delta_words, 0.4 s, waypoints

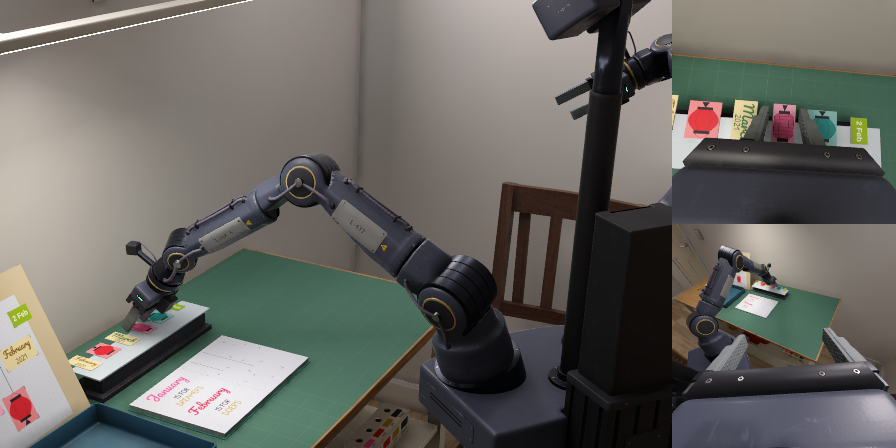R 486 480 1975, -88 47 -4, -5 0 100, 110. L -401 917 1843, -50 82 27, 47 0 88, 43. Base. Camera 984, 1 35 94, 100 -2 0

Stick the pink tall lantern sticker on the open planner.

R right 0 tipaway 0 L down 2 tipaway 0 close 20 B500500500
